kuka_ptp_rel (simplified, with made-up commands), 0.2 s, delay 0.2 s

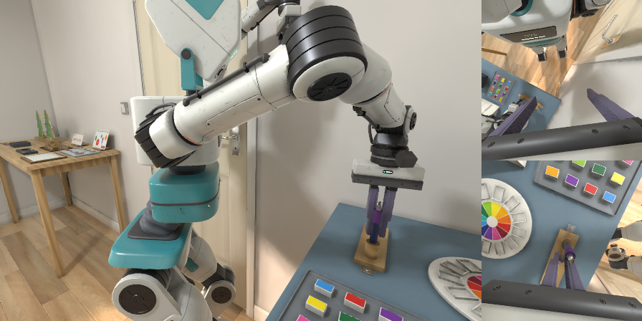R joints 120 33 -130 86 -62 71 155, 521 -227 65, 0 0 -100, -90 43 0, 15. L joints 161 8 -125 58 -22 115 -137, 361 92 463, 0 0 -100, 0 100 0, 128. Torso joints 284. Base. Camera 179 -683 360, 4 97 -25, 100 -4 0

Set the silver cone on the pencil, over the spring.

R: PTP_REL {A1 2.83, A2 -0.03, A3 1.53, A4 -1.81, A5 1.82, A6 4.45, A7 -1.15}
R: GRIP(0.0)
